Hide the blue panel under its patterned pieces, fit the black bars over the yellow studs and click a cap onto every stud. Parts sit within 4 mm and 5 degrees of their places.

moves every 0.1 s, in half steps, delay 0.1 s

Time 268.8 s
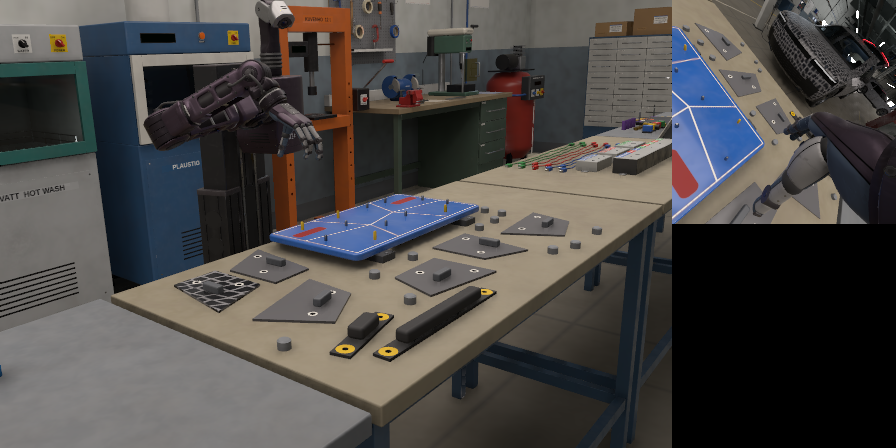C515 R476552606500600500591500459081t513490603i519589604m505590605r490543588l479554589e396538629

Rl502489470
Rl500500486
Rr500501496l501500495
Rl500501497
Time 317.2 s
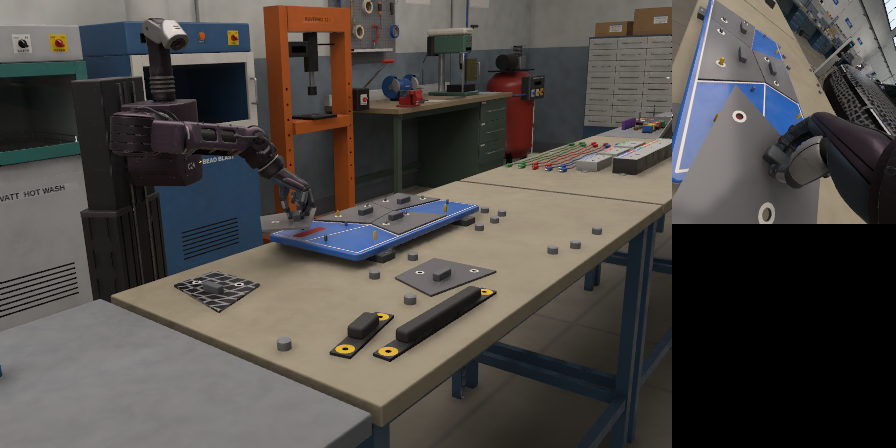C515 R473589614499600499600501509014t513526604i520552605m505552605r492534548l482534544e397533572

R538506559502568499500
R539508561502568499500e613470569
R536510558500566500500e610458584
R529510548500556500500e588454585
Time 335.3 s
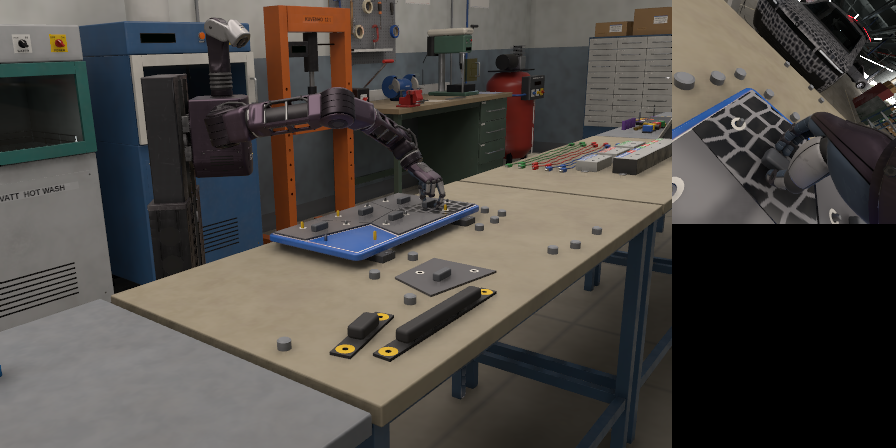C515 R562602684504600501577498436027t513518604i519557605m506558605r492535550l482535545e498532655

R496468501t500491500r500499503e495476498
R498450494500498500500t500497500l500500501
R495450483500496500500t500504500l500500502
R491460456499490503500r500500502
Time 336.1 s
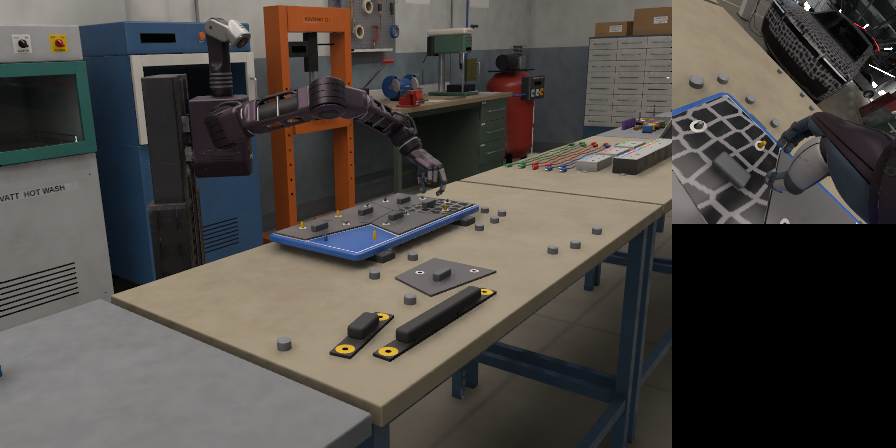C515 R560590667502600501585499447034t513516604i519562605m506562605r492534555l482533550e488524634

R486498417499482503500e456518427
R489498446499486503500e469520450
R495498476
hold
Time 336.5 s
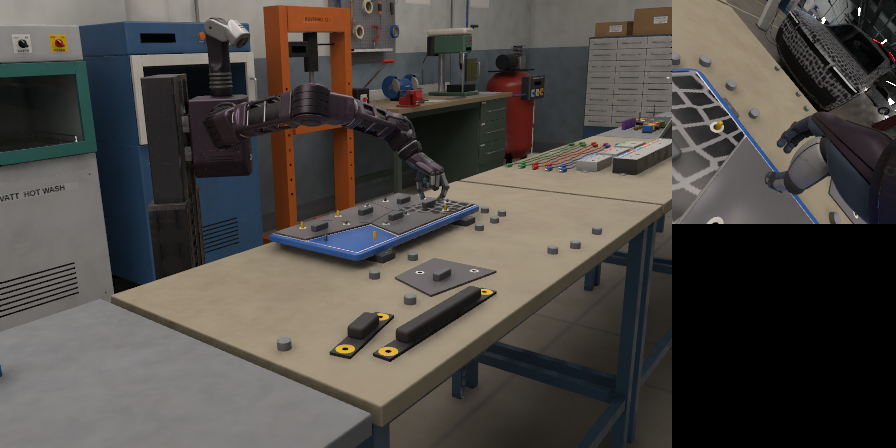C515 R557590652500600500590500457034t513516604i519562605m506562605r492534555l482533550e482527625

hold
hold
hold
B502493495
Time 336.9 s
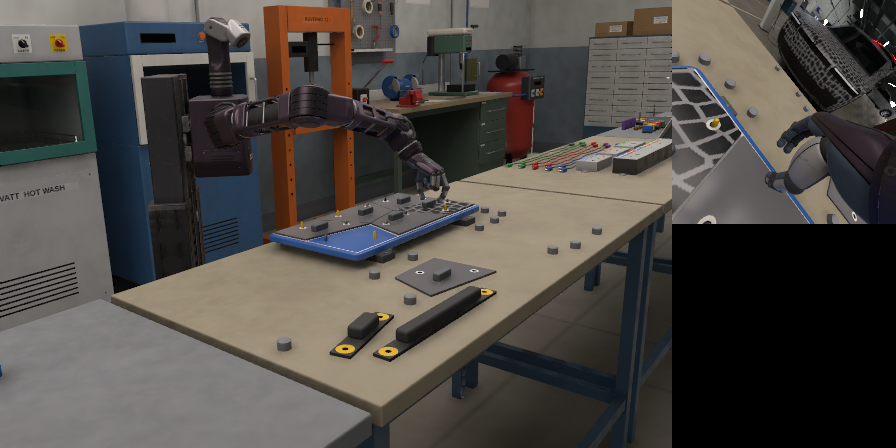C515 R557590652500600500590500457034t513516604i519562605m506562605r492534555l482533550e482528624

B506482487
B510469478
B513459471
B515450466
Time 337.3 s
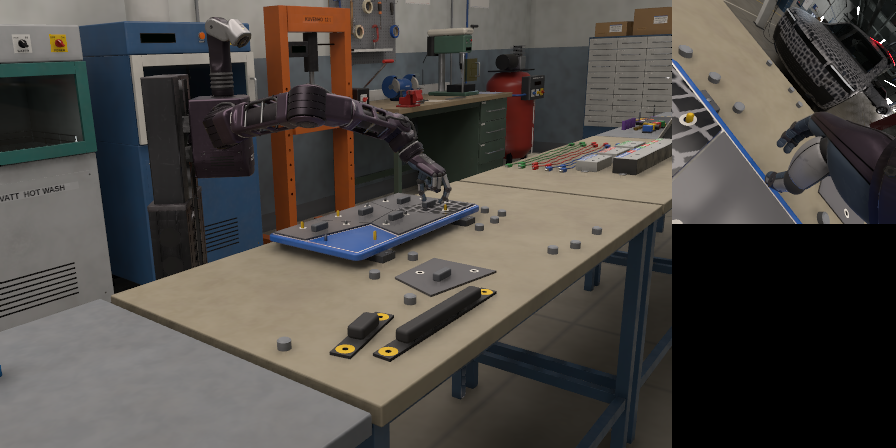C515 R557589641500600500589500454034t513516604i519562605m506562605r492534555l482533550e481528615

B516445462
B516443460
R496498502 B516445461
B515449464
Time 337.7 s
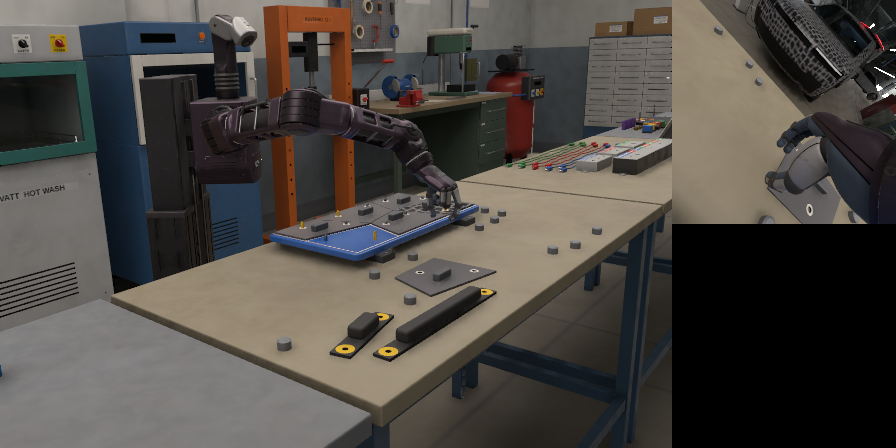C515 R557590601500600500583500445034t513516604i519562605m506562605r492534555l482533550e478528585

B513457469
B510467476
B507479485
hold
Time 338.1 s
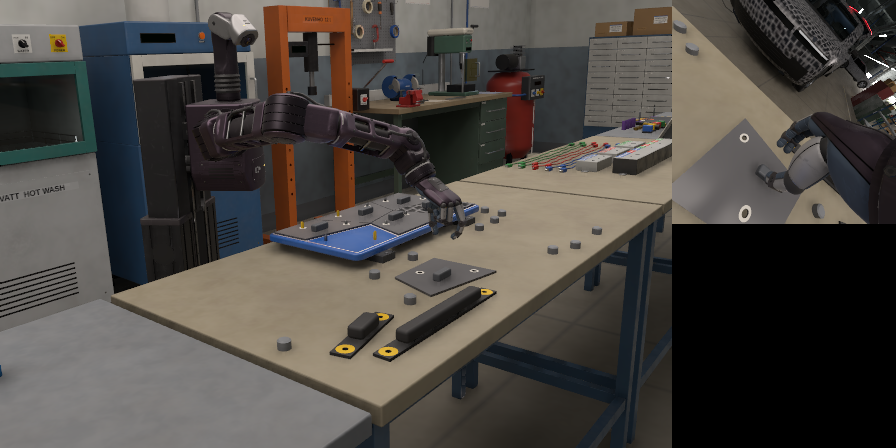C515 R552590566500600501578500437034t513516604i519562605m506562605r492534555l482533550e472527557

hold
hold
hold
hold
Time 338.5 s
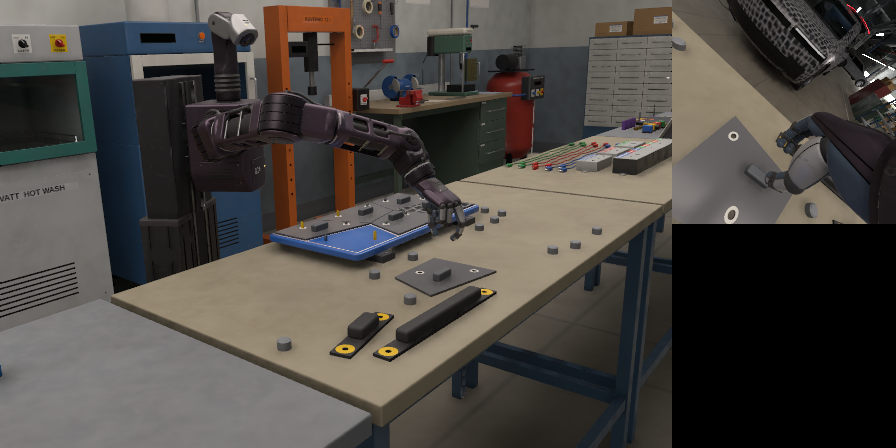C515 R552590566500600500577500437034t513516604i519562605m506562605r492534555l482533550e472527557

hold
hold
hold
R497526500t500504500i500497500m500497500
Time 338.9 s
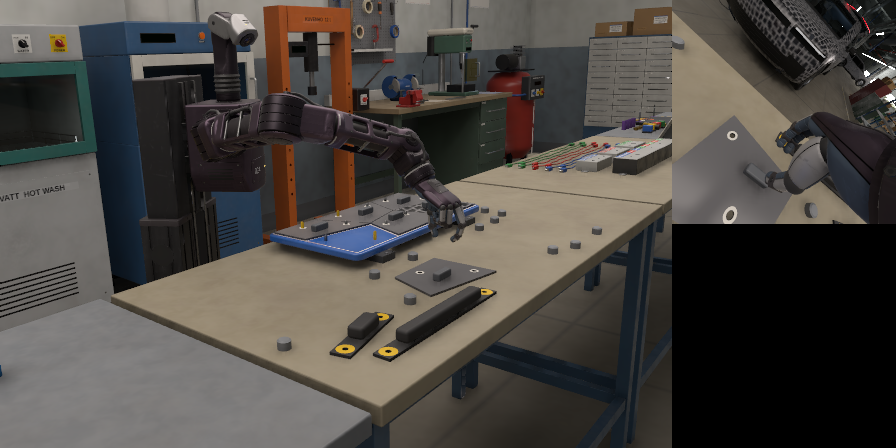C515 R552590565500600500577500437034t513516604i519562605m506562605r492534555l482533550e472528557

R496554498i500498500l500500499
R495576496500502500500t500503500i500497500l501500500
R496578498t500504499i500498499m500498499l500500499
R496568501t500499500i501500500m500499500l500500501e506548498
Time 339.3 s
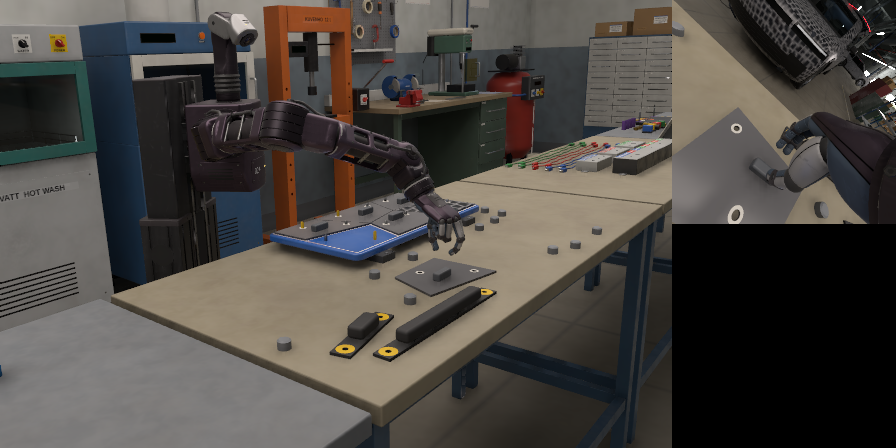C515 R551602564500600500577500436027t513520604i519560605m506559605r492534555l482533550e474535557

R497548502t500504499i500498499m500497499l500500499e504536499
R497528500t500503500i500497500m500496500l500500501
Ri500496500m500496500
Rt500502501m500496501
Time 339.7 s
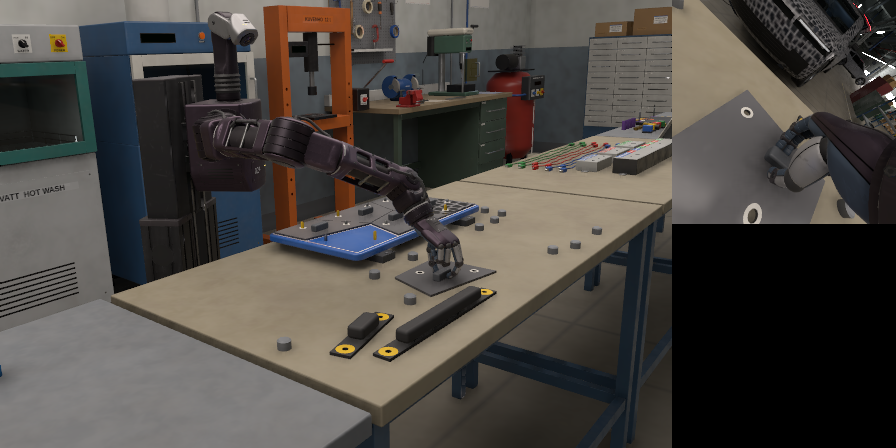C515 R551611564500600500577500436022t513522604i520558605m506557605r492534555l482533550e474539557

Rt500502501i500497501m500496501
Rt500503500i500496500m500495500
Rt500505500i500495500m500501500
Rt499500500i500494500l500500499
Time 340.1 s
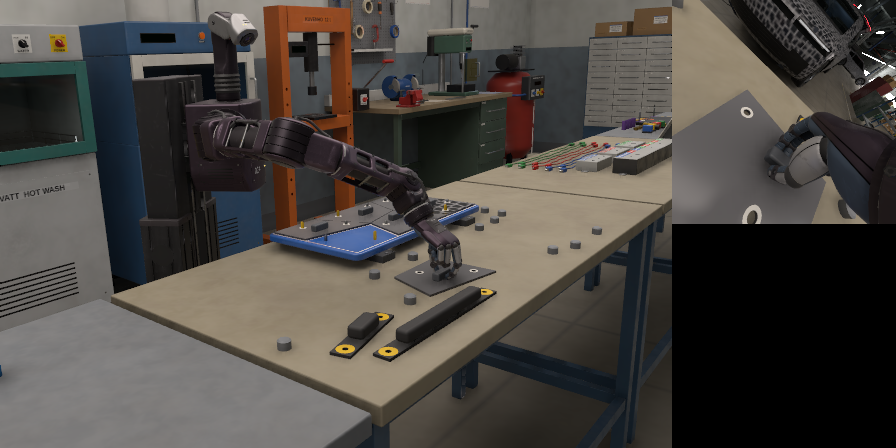C515 R551611564500600500577500436016t513524605i520553605m506552606r492534555l482533551e474539557

Rt500502499i500499500m500498499
Rt500507498i499497499m500494499r500500499
Rt501513496i499496498m499492498r500500498l501500498
Rt501515495i499494497m499493497r500500497
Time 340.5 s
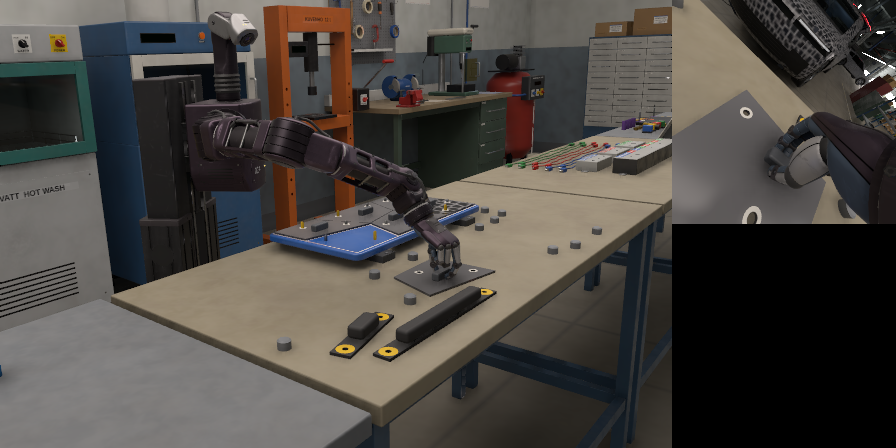C515 R551611564500600500577500436015t513524605i520552606m506552605r492534555l482533550e474539557

R500496503l501500498
R500484503i499494498m500493497r500500498l500500498
R500464503t501514496r500500498l500500498
R497440502r500500498l500500498
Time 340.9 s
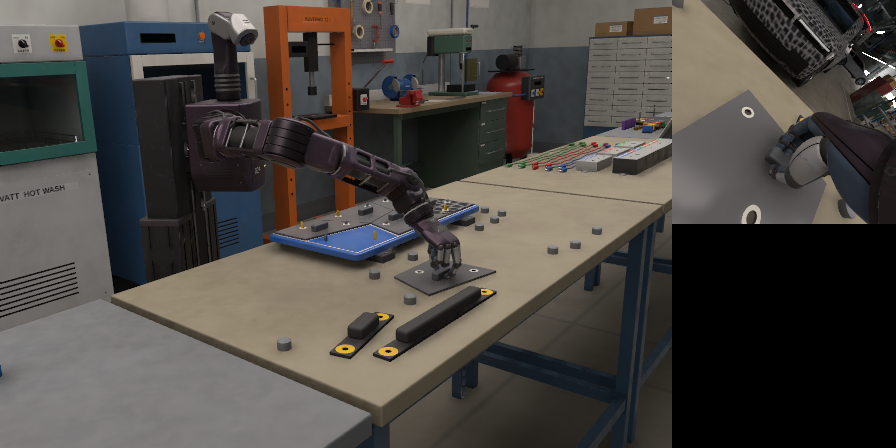C515 R551610564500600500577500436013t513525604i520552605m505551605r492534552l483533547e474539557

R495420506499496498500
R489420513500484500500r500500498l500501498
R486428518500472500500
R480450524500462500500e464476481
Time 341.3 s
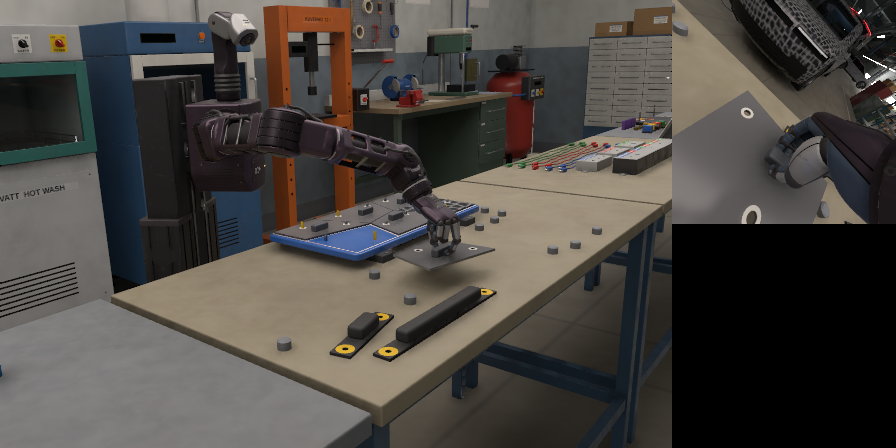C515 R550596565500600500580500440013t513525604i520552605m506551605r492533550l482533545e470533555

R476468532500452500500r500501498l500501498e464484481
R469484539500442500500e459496478
R466492542500436500500e459504478
R466496545500432500500e464504481
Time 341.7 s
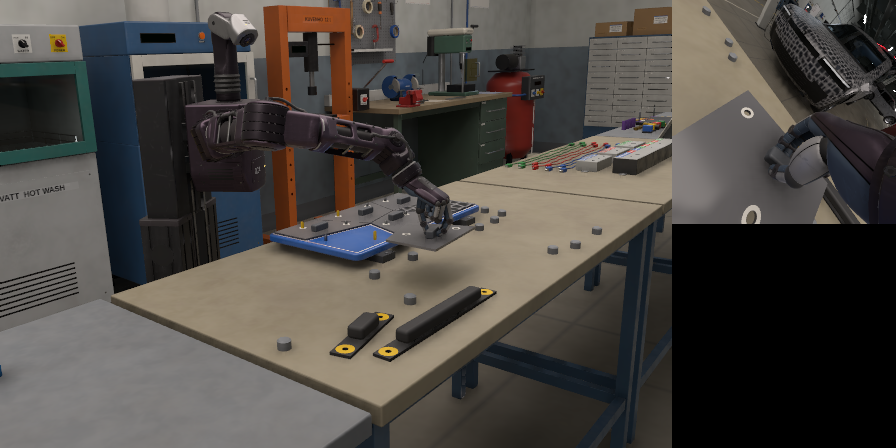C515 R545589572500600500597500474013t513525604i520552605m506551605r492534548l482535543e461530550

R464498546500430500500r499501500
R464498546500430500500
R464498546501430502500
R466500545501432502500
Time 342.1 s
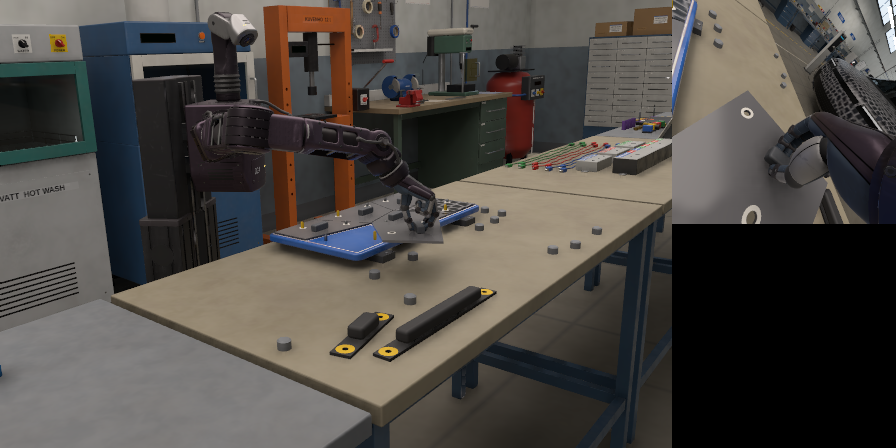C515 R539589580501600499599499516013t513525604i520552605m506551605r491535547l482535543e456531547

R467500546500432500500r500501499
R466500545500430500500
R464498546501430502500
R464498546501430502500e516510506
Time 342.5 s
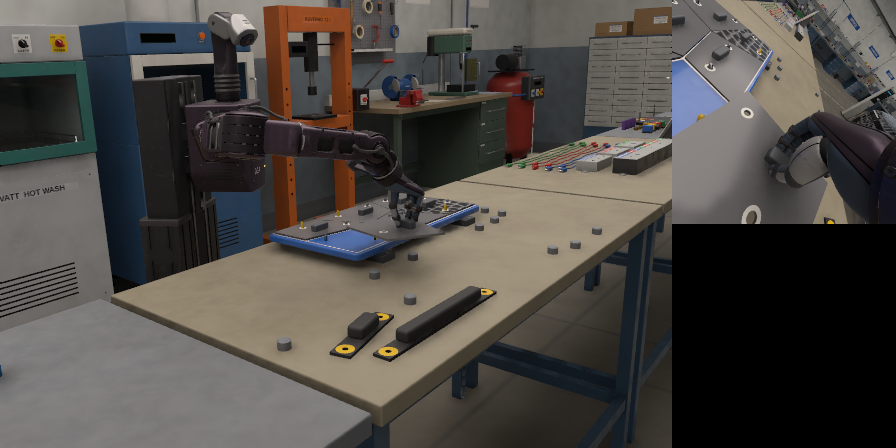C515 R531589589501600500575500566013t513525604i520552605m506551605r491536547l482535543e455535546

R464500546501430502500e520508508
R466500545500430500500e524508510
R464500546500430500500e529506513
R466498545500432500500
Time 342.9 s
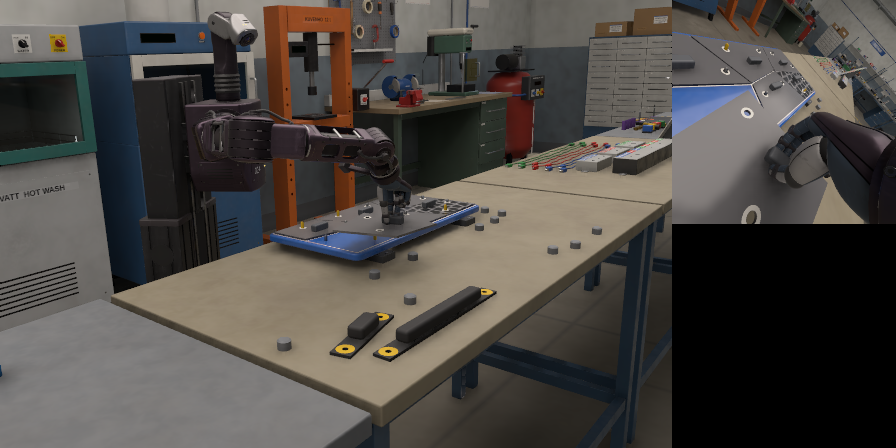C515 R524589598501600500536500593013t513525604i520552605m506551605r491536547l482535543e460536548

R467498546500430500500
R467500546498430501500
R464502546498432501500
R464502546500432500500
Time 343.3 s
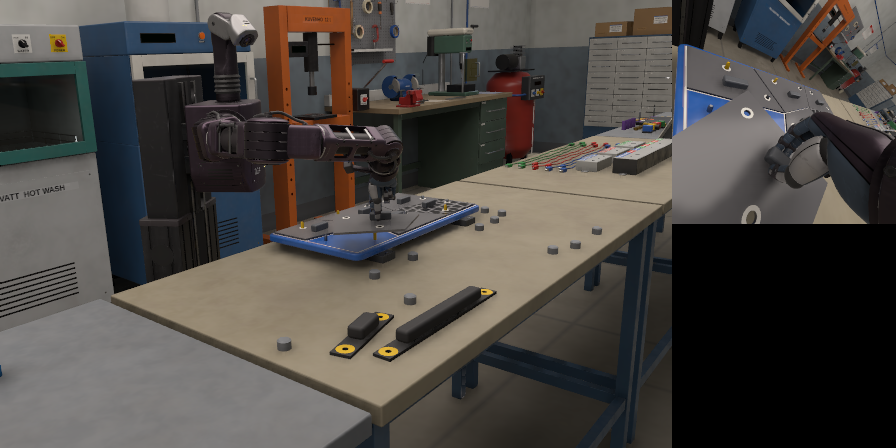C515 R518589606500600500493500600013t513525604i520552605m506551605r491536547l482535543e466537551

R466504545500430500500e546490533
R466508545500432500500e548472539
R467510543498436501500e546462543
R471512535498446501500e538468539
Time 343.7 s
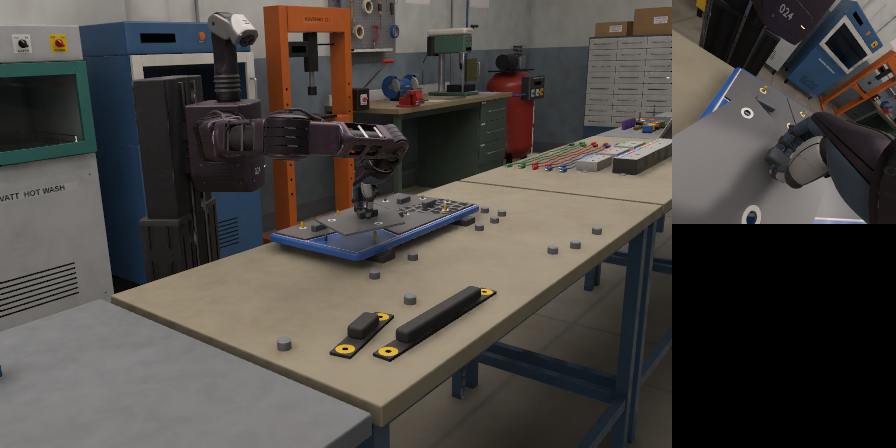C515 R511590615501600500447500585013t513525604i520552605m506551605r491536547l482535543e475535558

R477510526500458500500e528472532
R486504515500476500500
R495500506500492500500
hold
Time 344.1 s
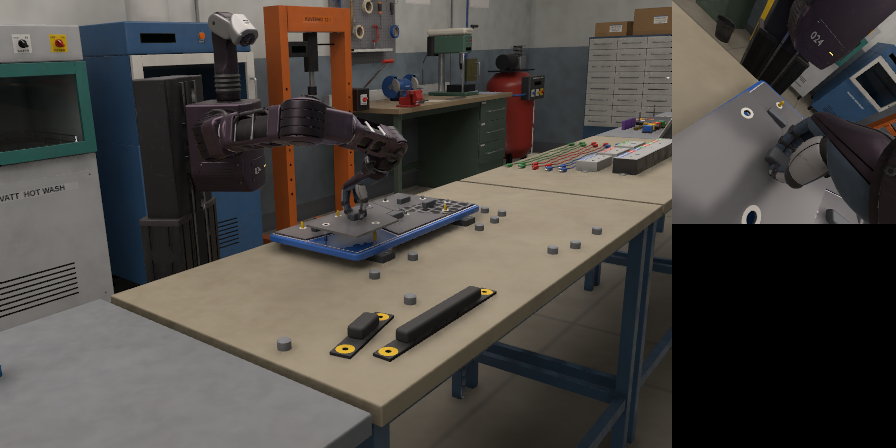C515 R507592621500600500424500565013t513525604i520552605m506551605r491536547l482535543e481530564

hold
hold
R498502504496498501500
R496506505494496502500
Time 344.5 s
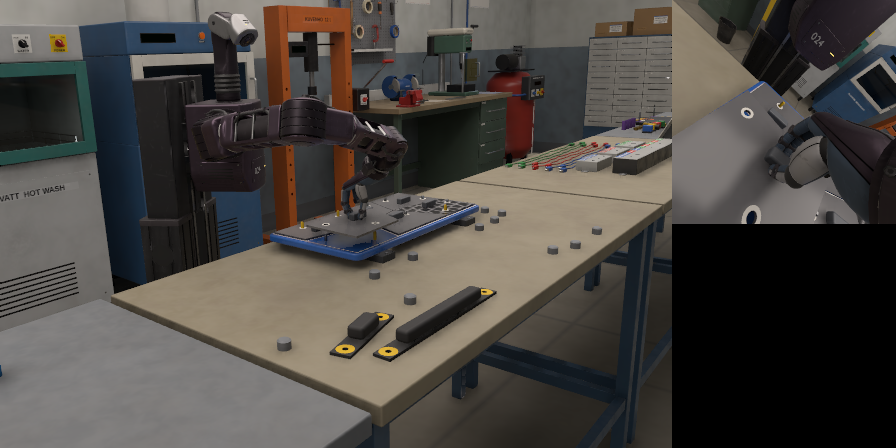C515 R507593621500600500424500565013t513525604i520552605m506551605r491536547l482535543e481530564

R496516505
R497524502
R497526502499500498500
R498524501
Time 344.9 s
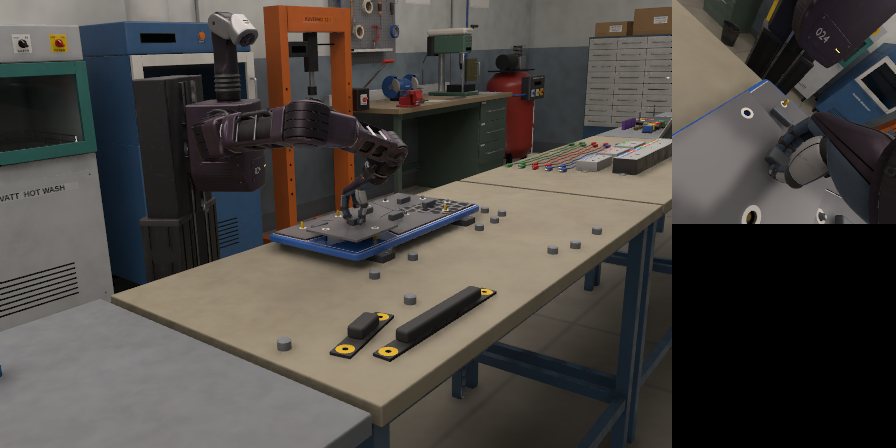C515 R506596621499600498423501563013t513525604i520552605m506551605r491536547l482535543e483532566

R500524503
R498524501
R497516502
hold
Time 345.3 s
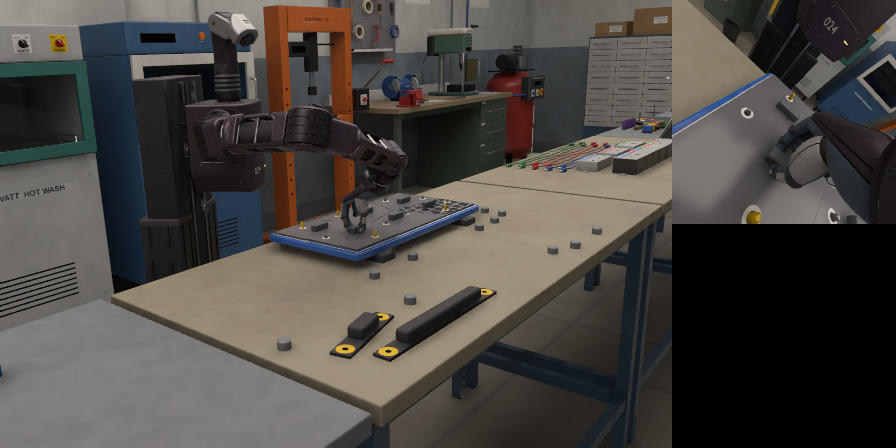C515 R506602621499600498423501563013t513525604i520552605m506551605r491536547l482535543e483535566

hold
Rt501507498i500497499m500496498
Rt500501500i500499500m500499500
Rt500498500i500502500m500502500
Rt500496500i500504500m500505500
Rt500496500i500505500m500505500
hold
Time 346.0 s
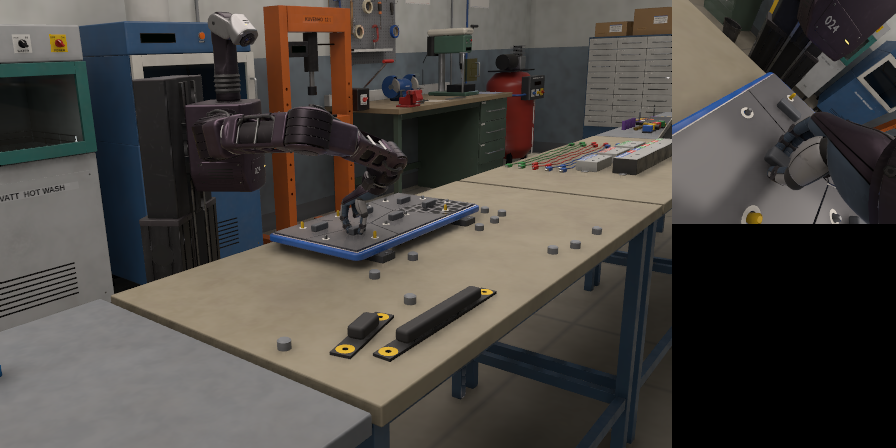C515 R506602621500600498423501564019t513522605i520554605m506554605r491536547l482535543e483535566

Rt500499500
Rm500502500
R500488503t500491500i500512500m500514500r500498502l500498502e497486500
R500468503i500514500m500515500r500498505l500498504e494474499
R500452497500504500500i500510500m500509500r500499504l500499503
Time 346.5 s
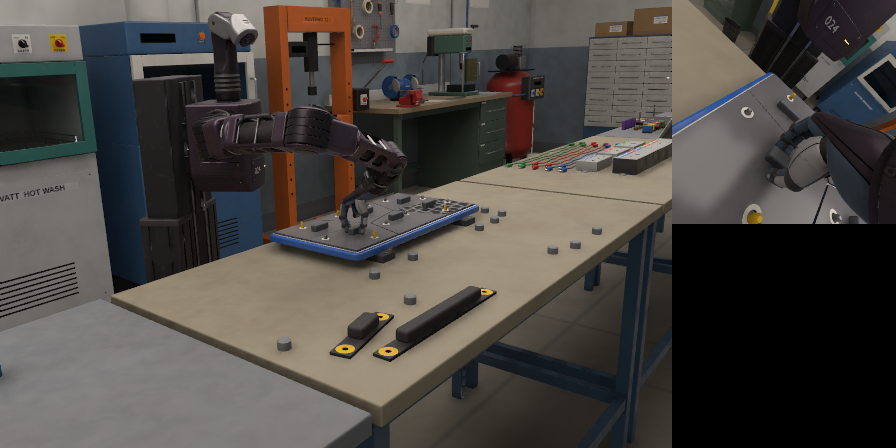C515 R506601621500600498423501564028t513519605i520559605m506559605r491535547l482534543e483534566

R503454490500510500500i500502500r500501504l500501504
R507462475500522500500r500500504l501500504
R514470458500536500500m500499500
R518480443500548500500
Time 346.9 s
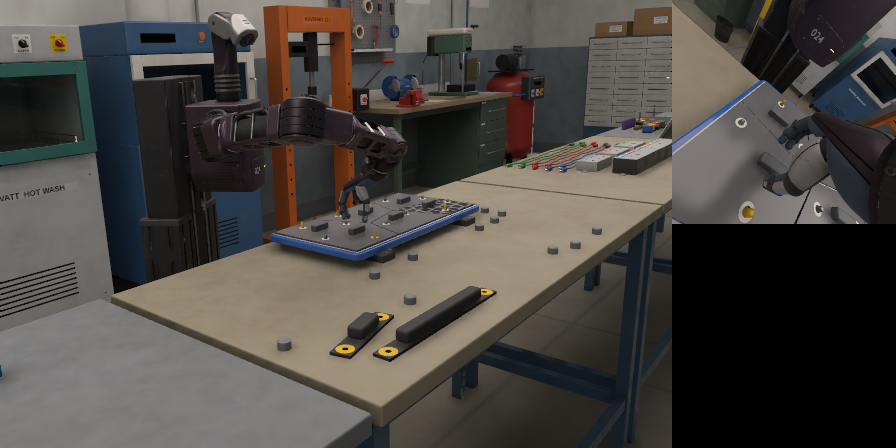C515 R507592618500600498428501569045t513511605i520568605m506569605r491534553l482534548e480530563

R521490433500556500500r500500501e447498457
R521498430500560500500r500500501e442500458
R523498429500562500500e442504461
R523500429500560500500e445508465
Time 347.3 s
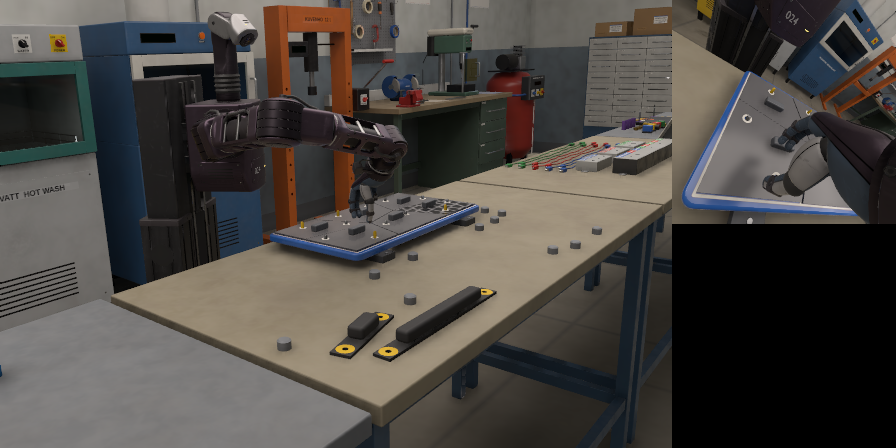C515 R511590605499600499459501591044t513511605i520568605m506568605r492534555l482533550e469529555

R523500426499560498500e449508470
R523500429499560498500e449508473
R523498429500562500500e454512477
R523498429500560500500e455518478
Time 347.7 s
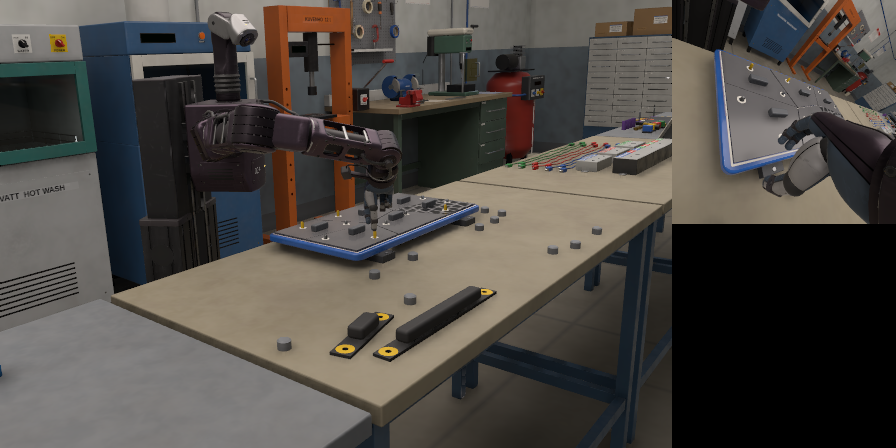C515 R516590590499600499501501600044t513511605i520568605m506568605r492534555l482533550e459531548

R523500429499560498500
R523500429499560498500
R523498429499562498500
R523498429499562498500
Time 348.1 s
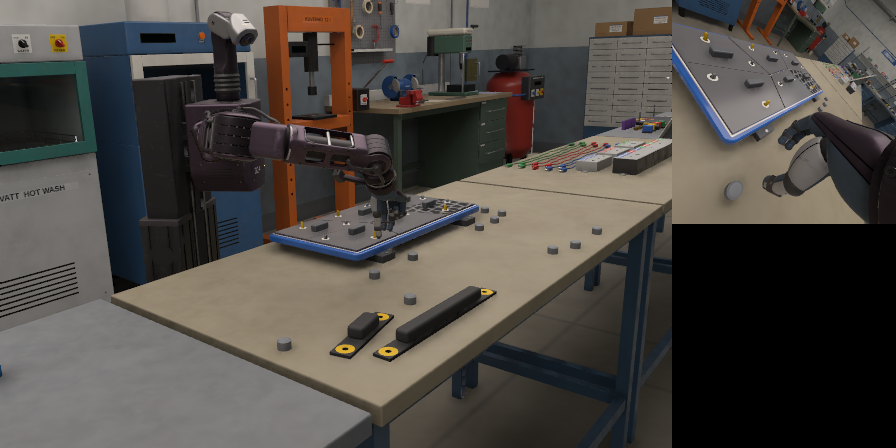C515 R522590573499600501547500588044t513511605i520568605m506568605r492534555l482533550e449534544

R523498429499560498500
R523500429500560500500
R523498429500560500500
R523498429497560500500
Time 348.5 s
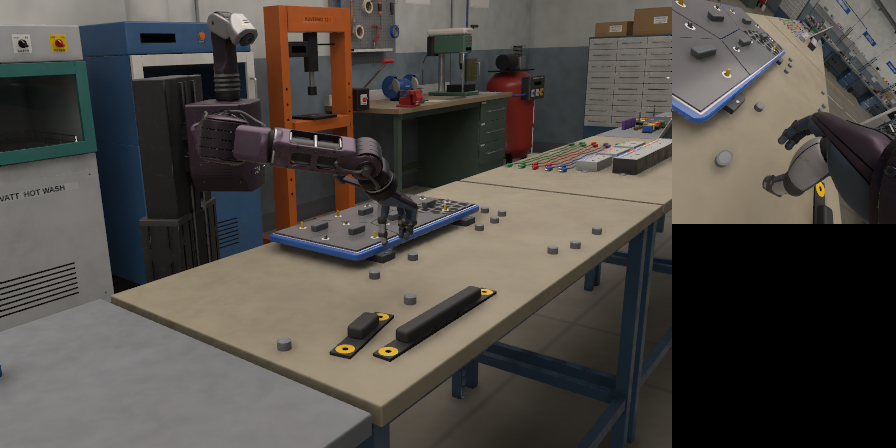C515 R526590558499600501580500560044t513511605i520568605m506568605r492534555l482533550e445535543

R523498429497560500500
R523500429499562498500
R523500429499562498500e506502501
R523500429497562500500e510502503
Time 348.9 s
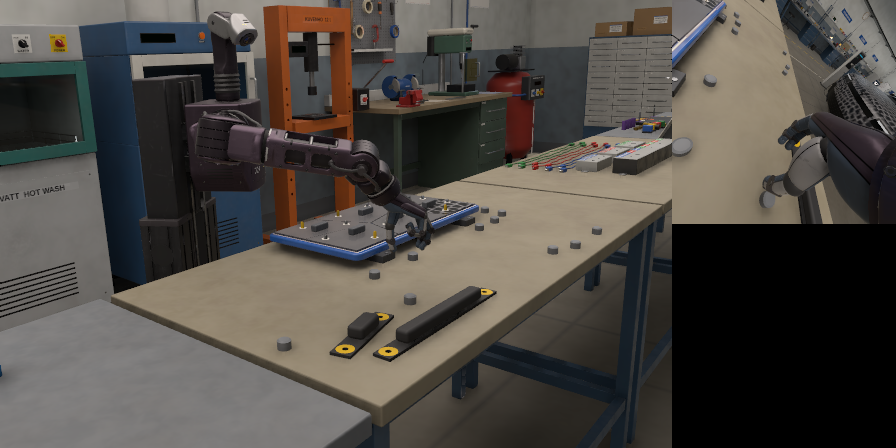C515 R531590545499600501597500526044t513511605i520568605m506568605r492534555l482533550e444535543

R525500428498560501500e521508505
R525506428500560500500e526500508
R524512431499560498500e537498510
R522514432497560500500e544502513
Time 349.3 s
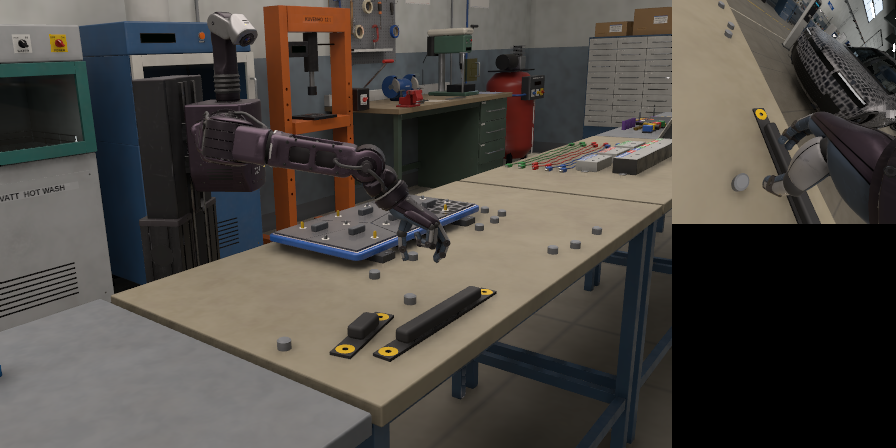C515 R535591529500600501599501483044t513511605i520568605m506568605r492534555l482533550e448535544

R522520432497560500500e551514515
R520524439498554501500
R518524453498544501500
R511516470498528501500
